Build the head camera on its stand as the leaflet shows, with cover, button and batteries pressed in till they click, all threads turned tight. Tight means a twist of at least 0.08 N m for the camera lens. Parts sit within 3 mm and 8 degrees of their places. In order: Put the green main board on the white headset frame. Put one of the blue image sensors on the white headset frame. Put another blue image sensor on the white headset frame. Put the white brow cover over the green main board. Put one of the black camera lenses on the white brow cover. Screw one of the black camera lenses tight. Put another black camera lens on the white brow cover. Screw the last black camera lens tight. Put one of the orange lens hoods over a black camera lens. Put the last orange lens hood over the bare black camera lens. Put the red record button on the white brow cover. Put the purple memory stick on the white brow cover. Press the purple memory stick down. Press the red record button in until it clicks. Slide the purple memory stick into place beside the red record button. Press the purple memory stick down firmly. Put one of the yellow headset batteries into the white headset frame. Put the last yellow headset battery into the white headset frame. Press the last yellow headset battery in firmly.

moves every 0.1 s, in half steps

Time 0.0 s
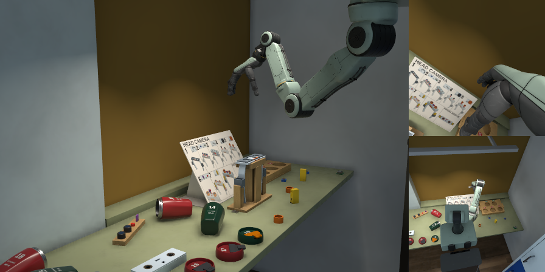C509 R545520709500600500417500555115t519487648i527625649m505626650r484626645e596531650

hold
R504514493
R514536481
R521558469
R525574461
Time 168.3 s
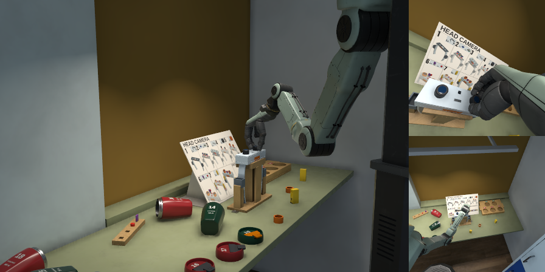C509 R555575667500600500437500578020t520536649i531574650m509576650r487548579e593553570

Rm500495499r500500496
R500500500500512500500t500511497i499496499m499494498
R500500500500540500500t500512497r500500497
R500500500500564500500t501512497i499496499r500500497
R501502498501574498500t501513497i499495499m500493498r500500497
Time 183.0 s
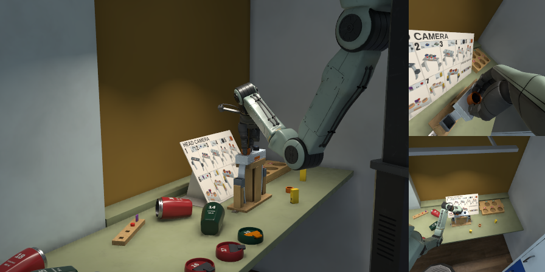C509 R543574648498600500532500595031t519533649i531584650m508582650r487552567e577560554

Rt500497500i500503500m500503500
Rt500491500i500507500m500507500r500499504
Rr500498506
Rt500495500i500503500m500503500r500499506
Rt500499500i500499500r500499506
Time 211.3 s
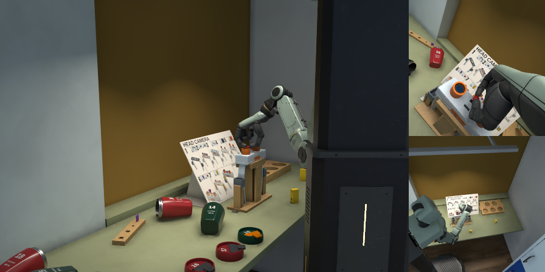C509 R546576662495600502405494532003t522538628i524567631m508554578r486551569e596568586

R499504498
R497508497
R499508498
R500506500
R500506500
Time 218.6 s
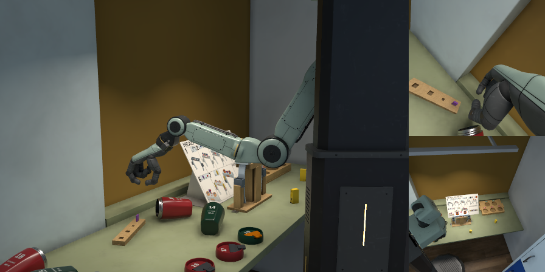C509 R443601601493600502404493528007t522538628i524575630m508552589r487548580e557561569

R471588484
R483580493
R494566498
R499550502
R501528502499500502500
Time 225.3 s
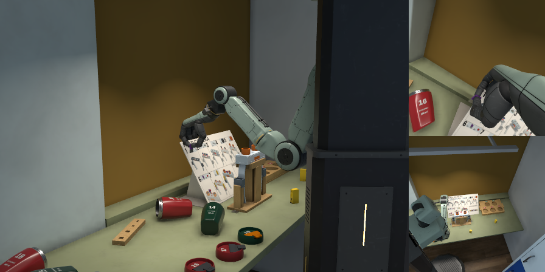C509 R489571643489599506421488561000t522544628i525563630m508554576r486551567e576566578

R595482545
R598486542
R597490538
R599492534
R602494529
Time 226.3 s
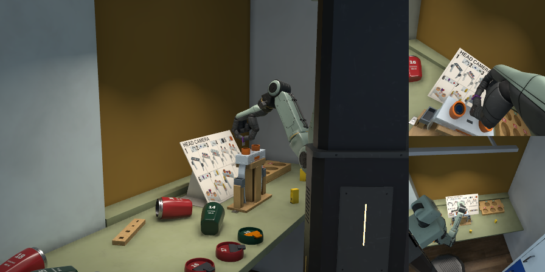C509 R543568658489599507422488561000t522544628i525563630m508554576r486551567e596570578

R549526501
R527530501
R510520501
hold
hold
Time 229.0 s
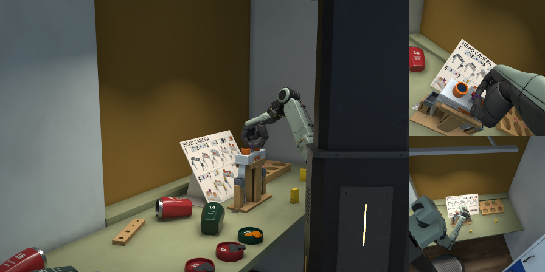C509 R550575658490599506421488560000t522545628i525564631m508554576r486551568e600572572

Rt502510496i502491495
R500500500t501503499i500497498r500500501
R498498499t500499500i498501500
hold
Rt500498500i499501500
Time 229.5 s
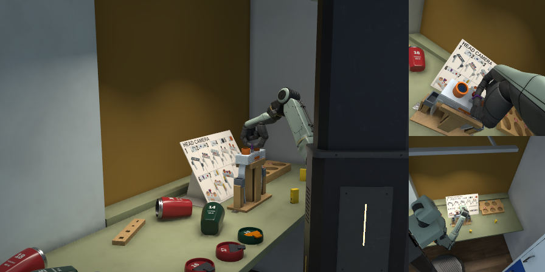C509 R550576658490599506421488560000t522544628i525565631m508554576r486551568e600572572

hold
R500498500t500496500i499503499
R500496500t500494500i499507499m500499504r500499503
R500492500t500496501i499507500m500498508r500499506
R500486500t500499501m500498509r500499506
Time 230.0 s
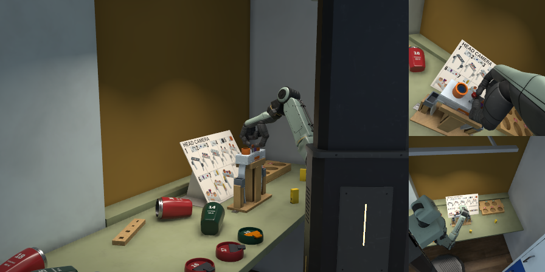C509 R550574658490599506421488560005t522538628i524572630m508552582r486550573e599572573

R500480500t500501500m500500507r500499506
R500468500t500502500m500500506r500498505
R502462501502500501500m500500503r500499504
R504468499509500511500m500500502
R508476494515500521500r500500501
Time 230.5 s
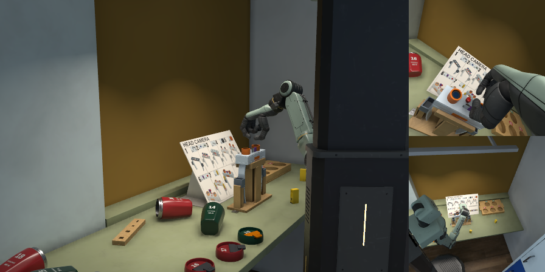C509 R551566658484598511422481559003t522540629i524573631m508552589r487549579e599571575

R513482491518500524500
R512484493520500524500
R507492496512500516500
hold
hold
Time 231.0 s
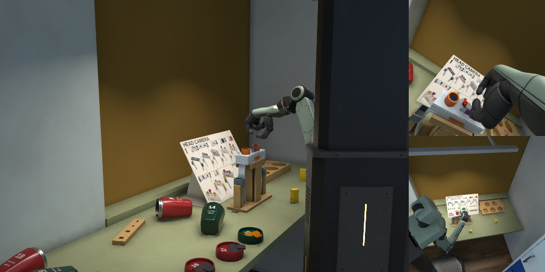C509 R552563657471593521425464556003t522540629i524573631m508552589r487549579e603573565

R499500502
hold
hold
hold
R500500500
hold
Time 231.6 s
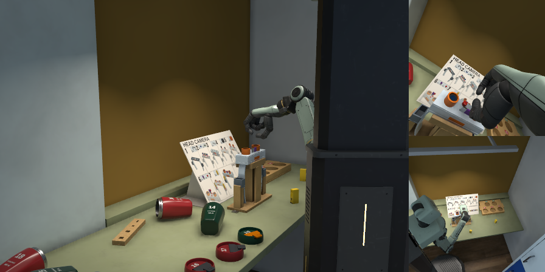C509 R552563658471593521425464556003t522540629i524573631m508552589r487549579e603573565

hold
Rt505502501i500503502m500500502
Rt529515502i497523510m499500517r500499508
Rt549534493i497558509m496534554r498510540
Rt549552478i504579492m497597551r494560562
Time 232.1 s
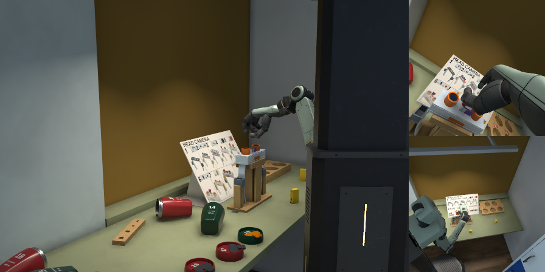C509 R552563658471593521425464556011t564563628i520618643m505569634r486552610e603573565

Rt525559464i511563480m499619513r491612534
Rt495552464i511536477m501585481r494609491
Rt486531478i508514487m501534480r498561471
Rt493511491i502501499m500507495
Rt498492506i494473522m500476514r500494505
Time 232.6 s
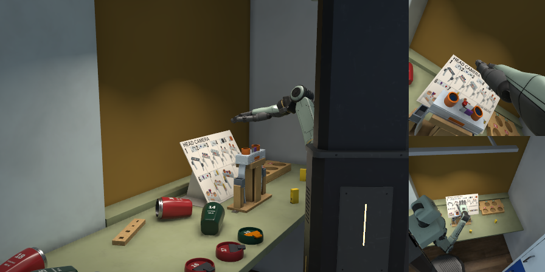C509 R552563658471593521425464556029t572623588i533666621m505676630r478672618e603573565

Rt494474515i489435535m500419518r502447526
Rt482458515i491406525m501387479r506395506
Rt467449503i497424507m502413448r508397458
R500498500t467457496i501460497m501463452r506440441
Rt477473493i501488498r503484463
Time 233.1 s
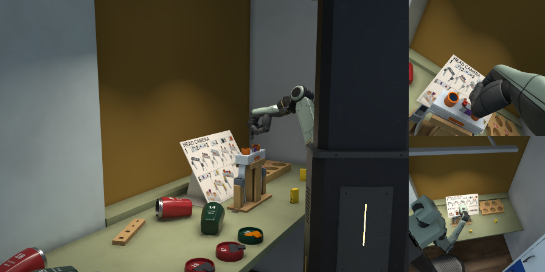C509 R552563658471593521425464556000t535560602i522565651m507553597r486549590e603573565

Rt491490496i500496499m501498492
Rt497498498i500498499m501500494r500500493
R500506500t498499499i500495499
R500516500t498499498
R500522500502502501500
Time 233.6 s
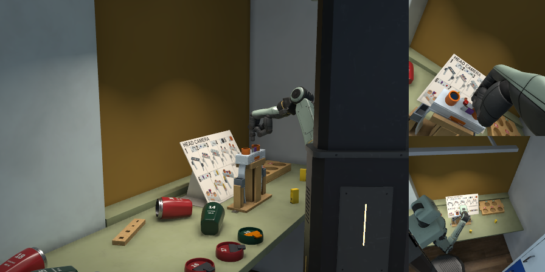C509 R552565658471593521426464556000t528553597i523558649m508553590r486548580e603573564

R500518500t499500499
R500514500i500499500
R500512500
R498512499i500499500
R498510499
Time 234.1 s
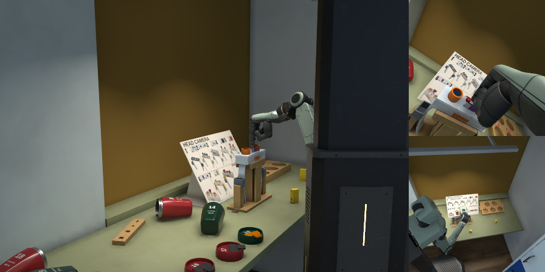C509 R552569658471593522426464557000t527553596i523558649m508553590r486548580e603573560

R500510500
R500512500
R500512500
R500510500
R500510500
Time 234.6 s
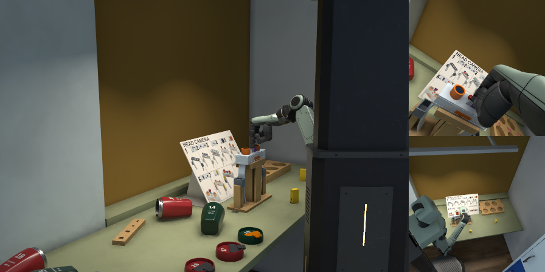C509 R552572658471593522426464557000t527553596i523557649m508553590r486548580e603573559

R501510498
R501510498
hold
hold
R499502502
R500494500
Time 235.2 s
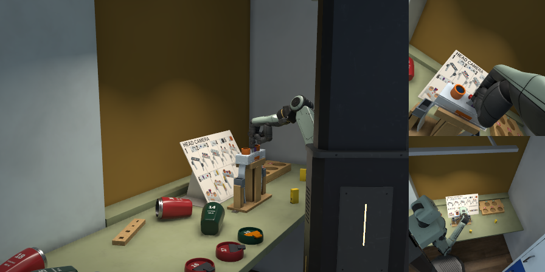C509 R552572658471593522426463557000t527553596i523558649m508553590r486548580e603573558

R500488500
R497484503
R490488507
R483496510
R480506513
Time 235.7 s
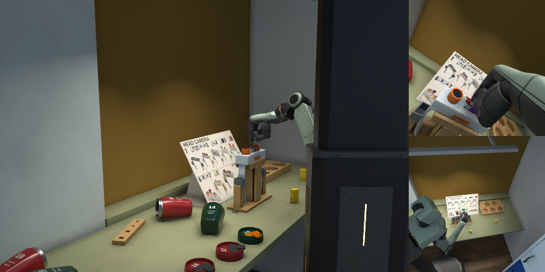C509 R550569659471593522426464557000t527553596i523557649m508553590r486548580e603573561

R482512512
R490516506
R496514501
R500512500
R500510500
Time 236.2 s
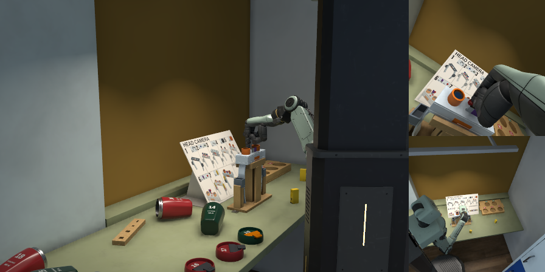C509 R547573660471593522426464557000t527553596i523557649m508553590r486548580e603573561

R500510500
R500512500
R500514500
R499516502
R499520502
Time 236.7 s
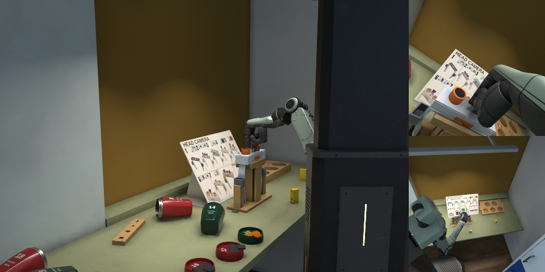C509 R547574660471593523426463556000t527553596i523557649m508553590r486548580e603573560

R499524502
R499528502i500501500
R499532502
hold
Ri500502501
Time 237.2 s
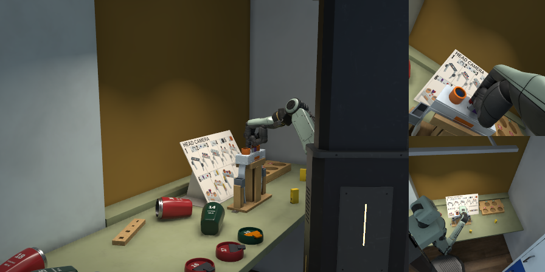C509 R547574660470592524427462556000t527553596i523558649m508553590r486548580e603573560

hold
hold
R498522501i499500500
R498512501
R497502503
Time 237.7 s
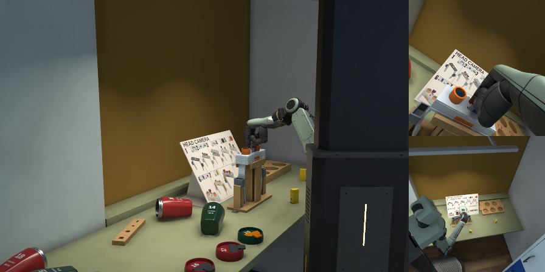C509 R547574660471593523426463556000t527553596i523559649m508553590r486548580e603573560

R497492503i500499500
R499482502
R500470500
R503464497
R505466497
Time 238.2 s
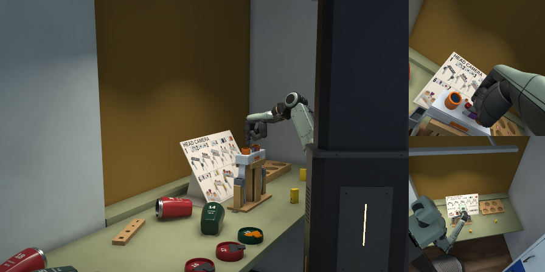C509 R547568660471593522426464557000t527553596i523558649m508553590r486548580e602573564

R504480499
hold
hold
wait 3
R498502501
hold
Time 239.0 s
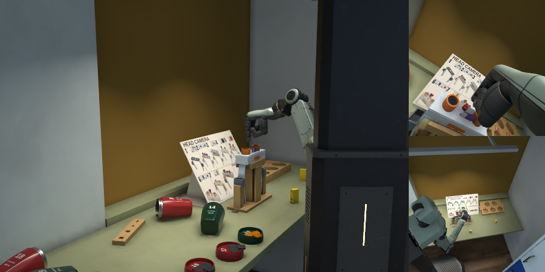C509 R548566660471593522426464557000t527553596i523558649m508553590r486548580e602573565

hold
hold
R523506486
R540512476
R528518481
R508524492
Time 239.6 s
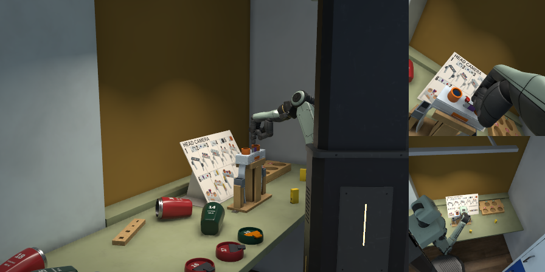C509 R553568657471593522426463557000t527553596i523558649m508553590r486548580e603573560

R500524500
R498518501
R498510501
R497504503i500499500
R495504505
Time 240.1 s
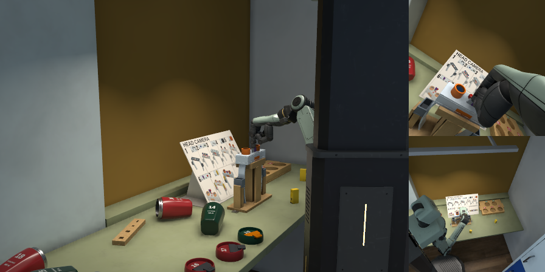C509 R553572657471593522426464557000t527553596i523558649m508553590r486548580e604573558

R493502504
hold
R499502502
R502494501
R502486501
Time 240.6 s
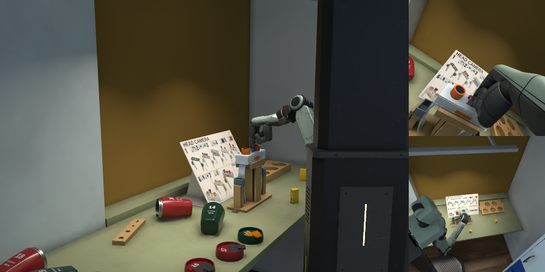C509 R552571657471593522426464557000t527553596i523557649m508553590r486548580e603573559

R499476502
R498470501
R500480500
R500492500
hold
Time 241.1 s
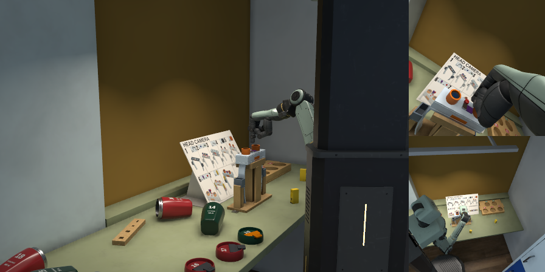C509 R552566658471593522426464557000t527553596i523557649m508553590r486548580e603573562

hold
R505504495
R510508493
R510516494
R505524497
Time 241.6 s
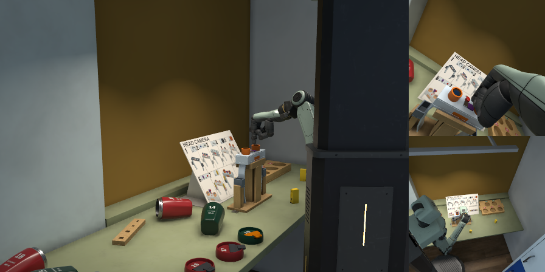C509 R553568657471593522426464557000t527553596i523557649m508553590r486548580e603573560

R500524500
R498516501
R496510501
R495504503
R495500505
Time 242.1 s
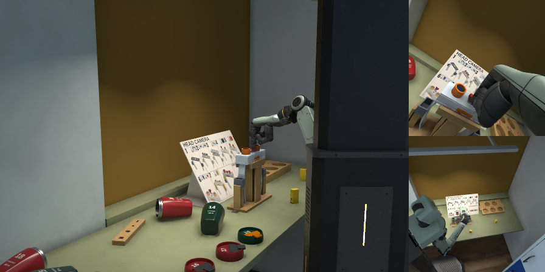C509 R553572657471593522426464557000t527553596i523557649m508553590r486548580e604573558

R494500507
hold
R498498501
R498492499
R501484498
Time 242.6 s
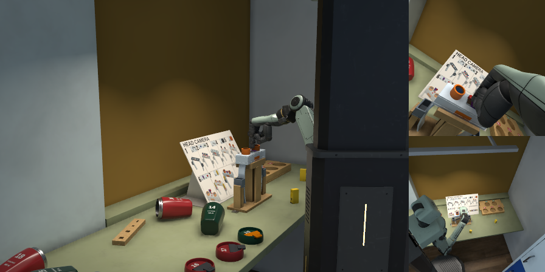C509 R552572658471593522426464557000t527553596i523557649m508553590r486548580e603573559

R501474498
R500470500
R500480500
hold
hold
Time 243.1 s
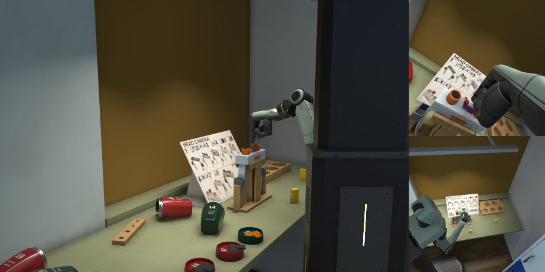C509 R552566658471593522426464557000t527553596i523557649m508553590r486548580e603573562

hold
Rt500500502i500504501
Rt499498521i498517504
Rt495478545i496541505
Rt493451547i497553501
Rt494440526i498547496
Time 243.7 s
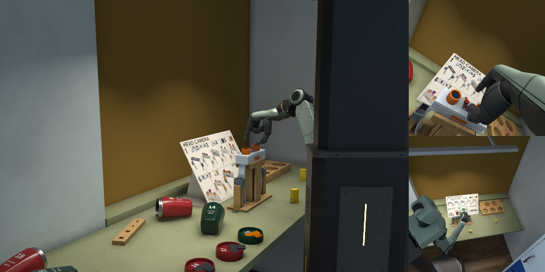C509 R552566658471593522426464557041t521518647i520604653m508553590r486548580e603573562

Rt498462507i500526495
Rt499482499i500514496
Rt500494499
Rt500495499
Rt500497499
hold
R500498500501500498500t500502501i500501500
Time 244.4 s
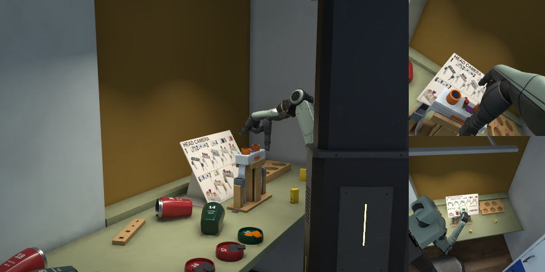C509 R552566658471593522426464557080t520487647i520620650m508553590r486548580e603573562

R498484501506504487500t500505501i500497500
R497468503512508472500t500508501i500493500
R497466512517512461500t500511501i500491500
R498474520519512455500t500509501i500491500
R500498523519510453500t500506500i500490500
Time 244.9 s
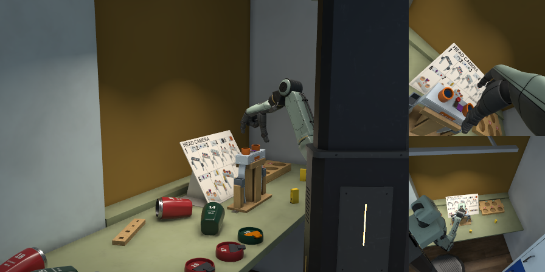C509 R553560661499594534422478559063t520499650i520610650m508553590r486548580e599572569

R499524518521508454500t500504498i500490496
R499538510521506456500t500503498i500490490
R497542503520504460500t500506499i501491486
R498542501515502469500t500508499i502491485
R498540499510500478500t500509495i502491490
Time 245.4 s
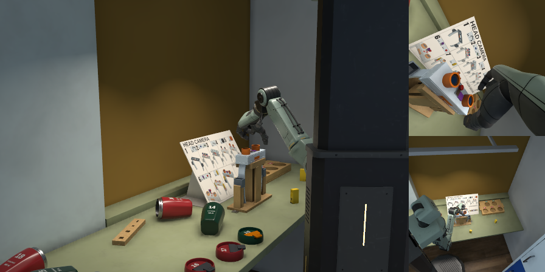C509 R554569664536580548421498561045t520508648i521592634m508553590r486548580e597573564

R500526500507500490500t500510488i501491496
R500510500503500497500t502511482
Rt502510486i501495500
Rt501509493i500496500
Rt500509498i500497500
